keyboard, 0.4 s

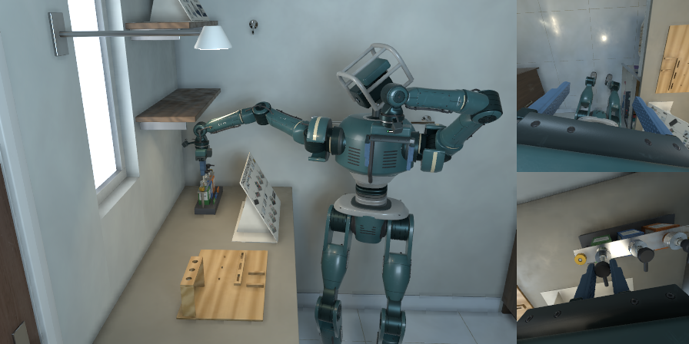R -271 690 1946, 0 100 0, 4 0 100, 24. L 386 422 1243, 0 100 0, -95 0 33, 110. Base. Camera 1683, 0 34 94, 100 1 0

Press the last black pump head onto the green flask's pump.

R> a4 f6 l8 x24
